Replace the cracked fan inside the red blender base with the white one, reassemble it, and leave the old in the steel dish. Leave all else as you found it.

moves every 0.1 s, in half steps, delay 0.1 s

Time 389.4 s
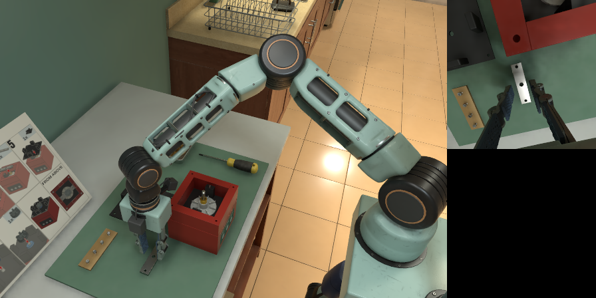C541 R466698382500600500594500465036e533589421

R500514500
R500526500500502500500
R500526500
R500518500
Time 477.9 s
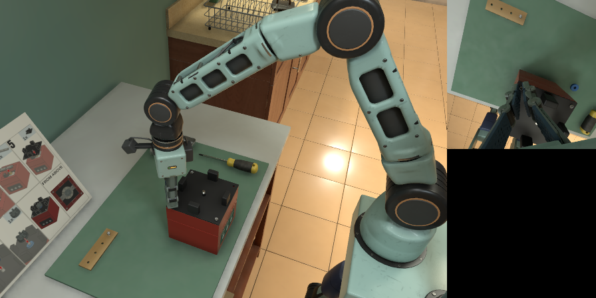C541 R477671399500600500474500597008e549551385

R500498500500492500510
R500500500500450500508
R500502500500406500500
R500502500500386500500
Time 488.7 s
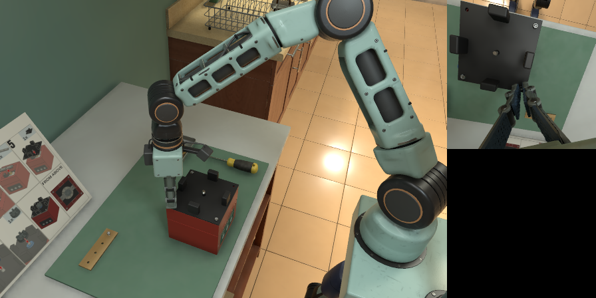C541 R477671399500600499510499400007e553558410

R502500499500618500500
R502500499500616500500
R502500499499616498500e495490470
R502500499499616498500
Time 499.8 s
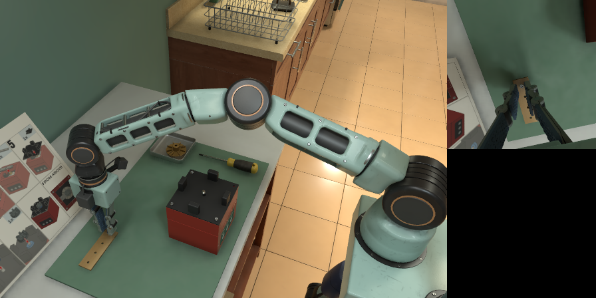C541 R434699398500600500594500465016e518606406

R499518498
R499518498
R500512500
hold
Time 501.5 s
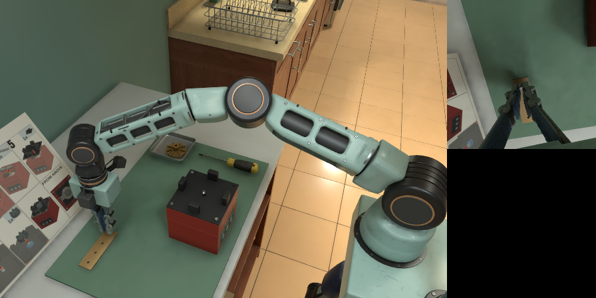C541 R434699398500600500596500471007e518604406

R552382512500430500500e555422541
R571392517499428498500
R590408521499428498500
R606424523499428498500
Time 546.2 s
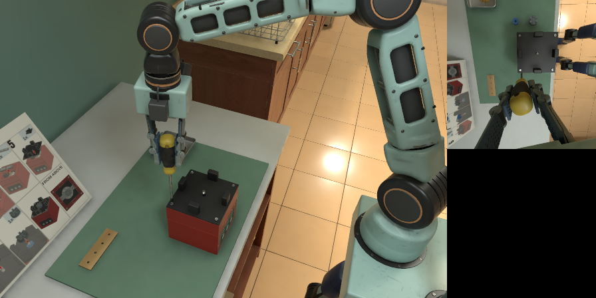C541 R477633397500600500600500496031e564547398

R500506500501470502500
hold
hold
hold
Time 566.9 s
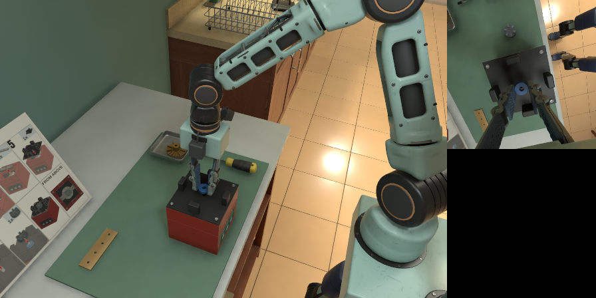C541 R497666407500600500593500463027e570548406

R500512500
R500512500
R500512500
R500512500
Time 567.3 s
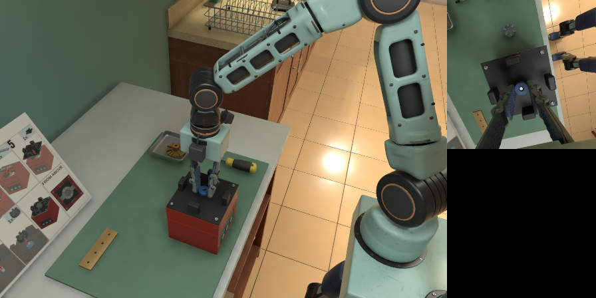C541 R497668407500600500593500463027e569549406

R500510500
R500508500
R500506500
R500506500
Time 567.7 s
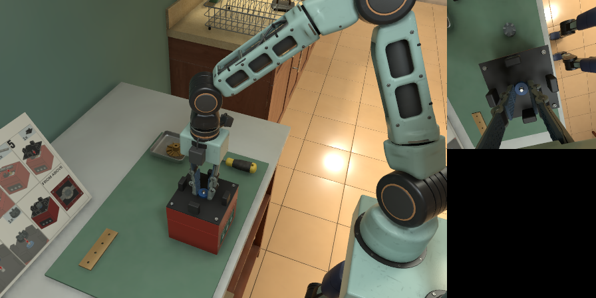C541 R496670407500600500593500463027e568549407

R500506500
R500500500
hold
hold
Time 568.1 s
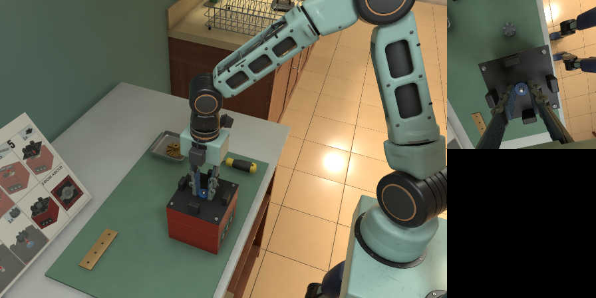C541 R497671407500600500593500463027e568549407

hold
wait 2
R500500500500500500513
hold
hold
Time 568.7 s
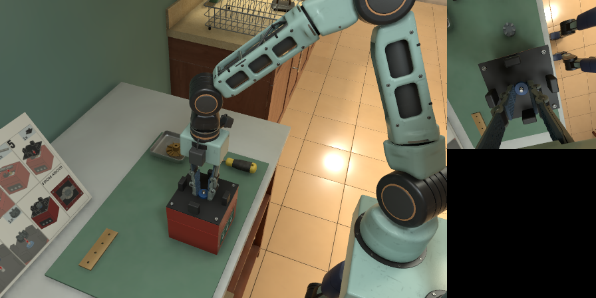C541 R497671407500600500593500463029e568549407

hold
hold
hold
R501478502
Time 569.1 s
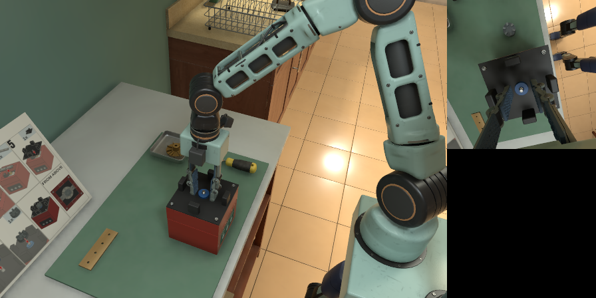C541 R497671407500600500593500463040e568549407

R504454509500498500507
R516438541
R530440576500500500500
R540474602
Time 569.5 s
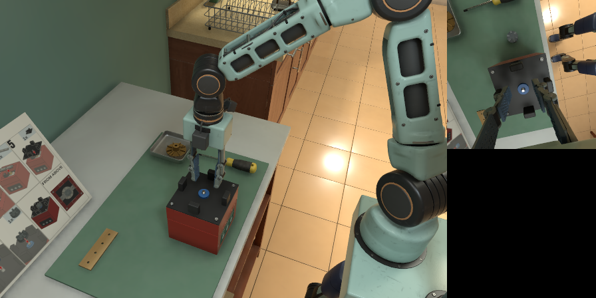C541 R499660413500600500593500464047e573546405

R543514610
R535564596
R528600573
R518622547
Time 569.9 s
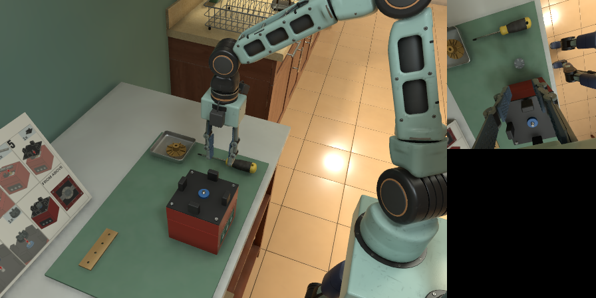C541 R507664433500600499593500464047e578548412

R510624526e463554559
R504604511e466546545
R501576502e472534526
R499546498e479520512
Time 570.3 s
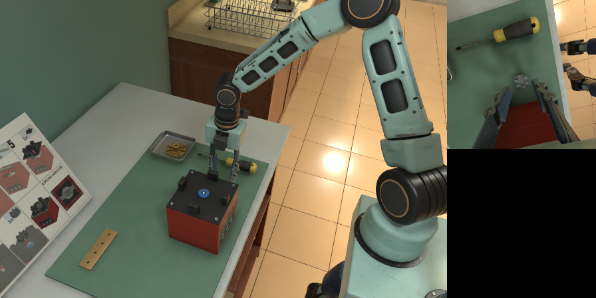C541 R510691440500600499593499464047e572559425

R499524498e489510504
R500510500e496502501
Re498500501
hold
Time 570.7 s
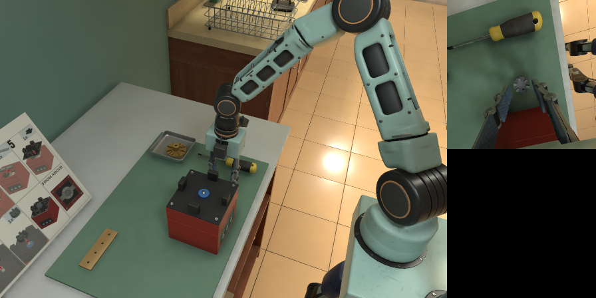C541 R510696440500600500593500464047e569563427

hold
R500514500
R502530499
R500532500
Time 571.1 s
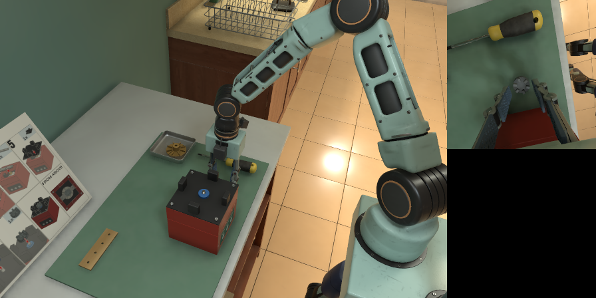C541 R510698440500600500593500464047e568563427

R500526500
R500516500
R500510500
hold
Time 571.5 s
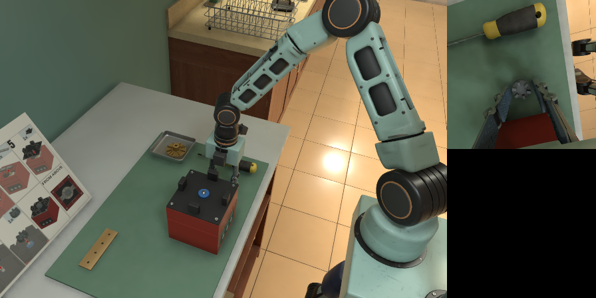C541 R510703440500600500593500464047e565566429

hold
R500500500500502500460
R500500500500502500460
R500500500500500500460
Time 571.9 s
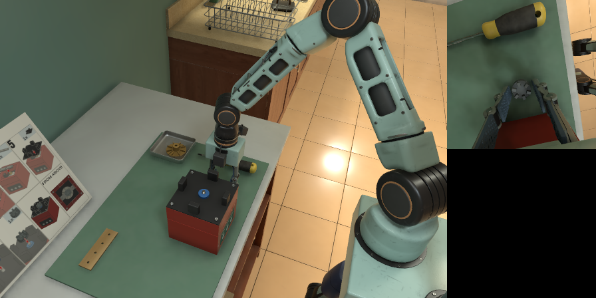C541 R510704440500600500593500463044e565567429

R500498500500498500461
hold
hold
hold
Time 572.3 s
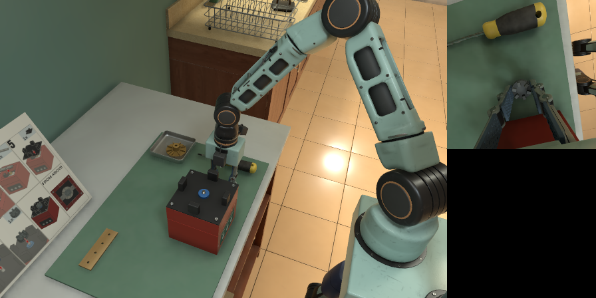C541 R510703440500600500593500464036e565566429

hold
R500474500500484500500
R500442500500462500500
R500408496500438500500
R496384491500418500500
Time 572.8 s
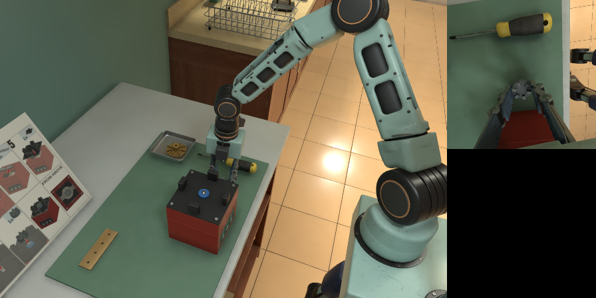C541 R510697440500600500597500477036e569564428

R493376483500408500500
R491376476499406498500
R485380461499406498500e542478481
R476390445499406498500
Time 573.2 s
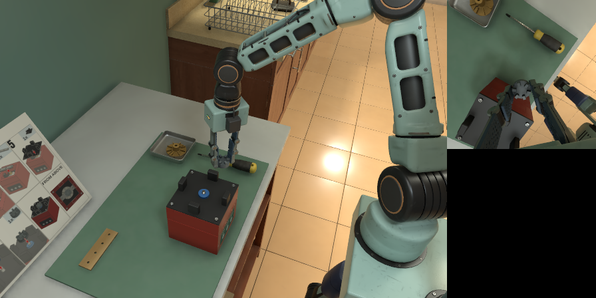C541 R508668436500600501587500550036e582554422

R468420424499406498500
R460458404497408499500
R460510402497410499500
R463548411498416501500
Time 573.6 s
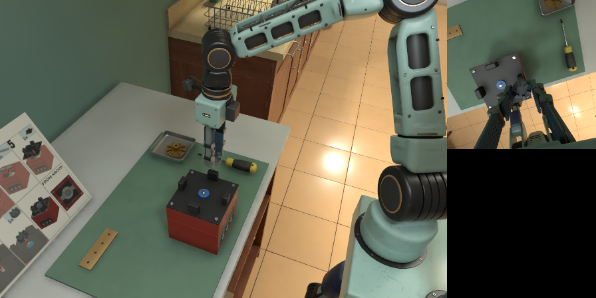C541 R501653418500600501534499594036e584553420

R475556441498446501500
R489544472498476501500
R498526490499492503500
R501514497
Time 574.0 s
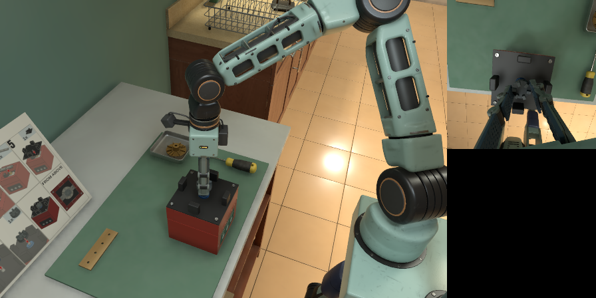C541 R496663407501600500499500600036e574559425

R500506500
hold
hold
hold
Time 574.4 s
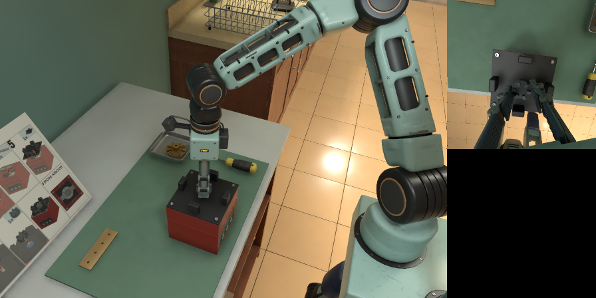C541 R496665407500600500499500600036e574559425

hold
R500502500
hold
R500504500
R498506501
R498508501
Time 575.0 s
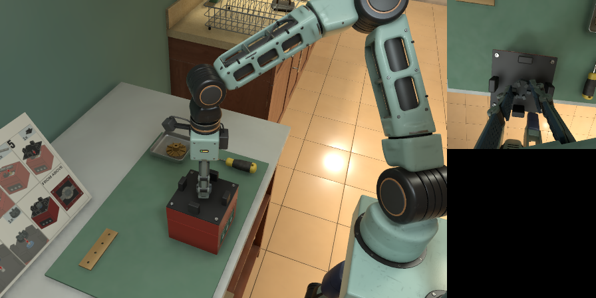C541 R496666407500600500499500600036e574559425

R500508500
R500500500
hold
hold
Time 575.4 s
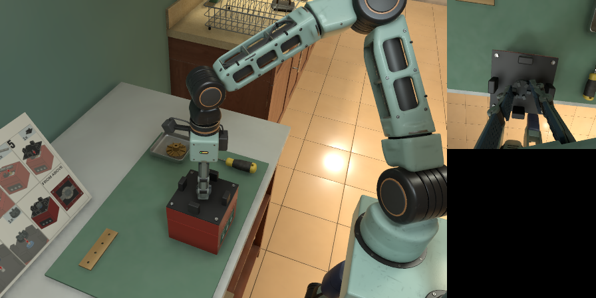C541 R496667407500600500499500600036e573560426

hold
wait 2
R500500500500548500500
R500500500500598500500
R500500500500616500500
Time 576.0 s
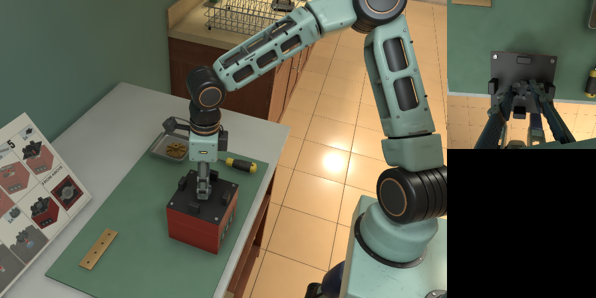C541 R496667407500600500503500600036e573559424

R500502500500616500500
R500502500500614500500
R500502500500616500500
R500502500500616500500
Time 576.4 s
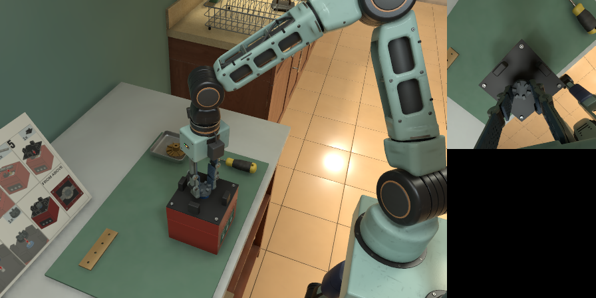C541 R496667407500600500584500554036e571552413

R500502500500614500500
R500502500500616500500
R500502500500616500500e492490473
R500502500500616500500
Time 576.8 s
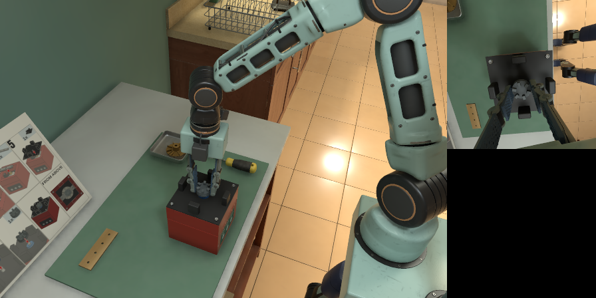C541 R496667407500600500595500468036e569548404

R500502500500616500500
R500502500500616500500
R498500501500616500500
R498500501500616500500
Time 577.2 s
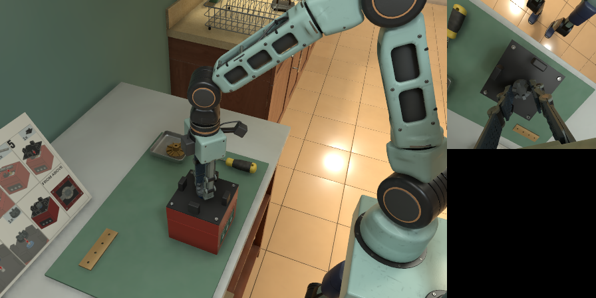C541 R497667407500600500536500407036e567546398

R498500501500614500500
R498500501500616500500
R498500501501616502500
R498500501501616502500
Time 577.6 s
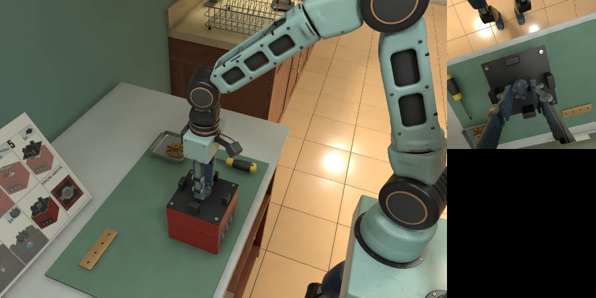C541 R497667407501600500451500413036e565545392

R499500503500614500500e497498486
R499498503500614500500
R499498503501616502500
R501498502501616502500
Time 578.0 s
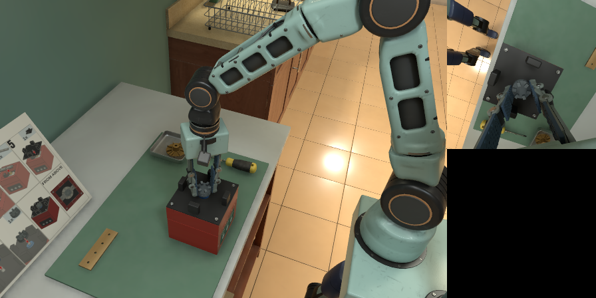C541 R496667407500600500402500482036e564544388

R501498502500608500500
R501498502500568500500
hold
hold
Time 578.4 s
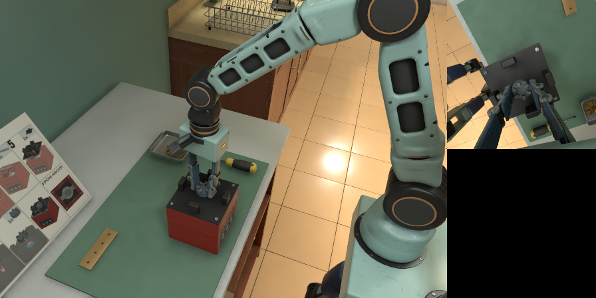C541 R496667407500600500413500550036e563544385

hold
R501500502500452500511
R501500502500402500500
R501500502501384502500
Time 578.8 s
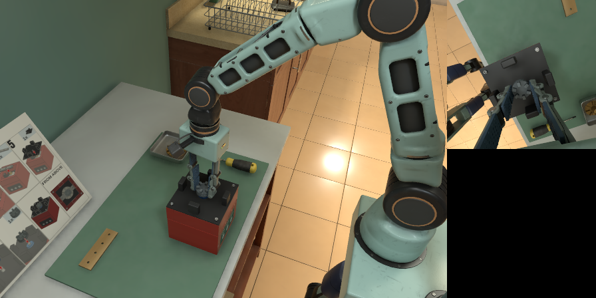C541 R496667407500600500409500541036e563544385

R500502500500382500500e509502524
R499500498500386500500
R500500500500384500500
R502500499500384500500
